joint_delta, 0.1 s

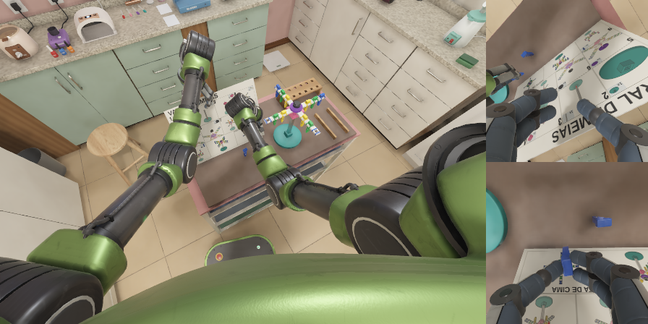R joints -13 22 74 -40 -89 -98, 622 -173 136, 2 0 -100, -33 94 0, 7, tips 0 -12 145, 12 12 147, -12 13 146. L joints -22 46 65 -32 -106 -107, 682 21 315, -8 -13 -99, 46 88 -15, 23, tips 0 20 146, 12 -20 147, -12 -19 146. Torso joints 750. Base. Camera 97 -14 934, 43 -10 -90, -22 -98 0

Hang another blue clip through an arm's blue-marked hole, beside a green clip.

R511508599500447438493t500508497i500493497m500493497 L500500500500500500499t500501500i500501500m500500500 B500500500
